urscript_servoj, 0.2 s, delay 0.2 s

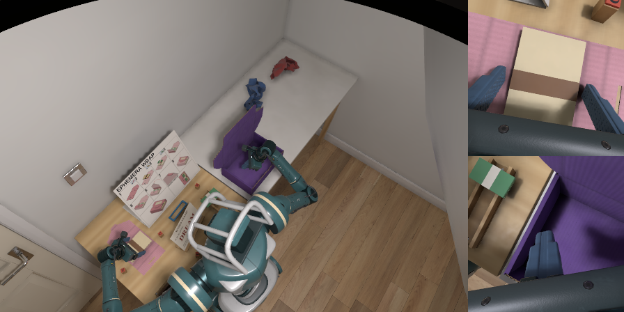R joints -19 49 40 124 -99 97 -34, 337 -390 957, 35 35 -87, 72 -70 0, 0. L joints 39 57 -53 92 -87 66 -63, 458 250 821, 7 -53 -85, -99 -12 0, 98. Torso joints 400. Base. Camera -175 247 2461, 34 -37 -86, -71 -70 2
servoj([-0.3285, 0.8637, 0.6906, 2.1706, -1.7202, 1.6930, -0.5858]) # right
rq_move(255) # right
servoj([0.6812, 1.0019, -0.9221, 1.6098, -1.5158, 1.1521, -1.1038]) # left
rq_move(27) # left
set_torso([0.400])
set_base([0.000, 0.000, 0.0000])

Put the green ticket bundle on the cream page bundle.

servoj([-0.3284, 0.8638, 0.6903, 2.1697, -1.7202, 1.6928, -0.5865]) # right
servoj([0.7483, 1.0209, -0.9069, 1.7169, -1.5195, 1.2190, -0.9795]) # left
rq_move(55) # left
